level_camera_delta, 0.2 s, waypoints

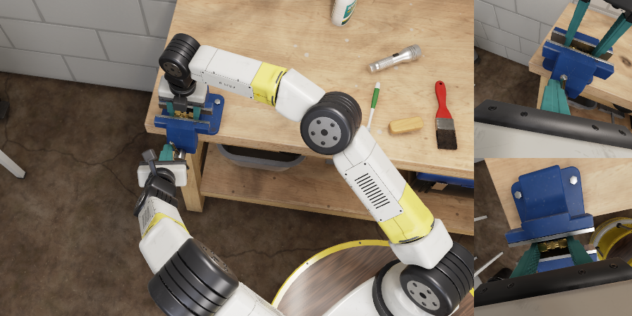R -136 1148 645, -7 100 1, 99 7 -15, 51. L -177 1168 552, -2 60 80, 100 0 3, 0. Camera 1261, 0 91 41, 100 0 0

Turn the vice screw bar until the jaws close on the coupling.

R500500500500500500490 L573515493501501500500
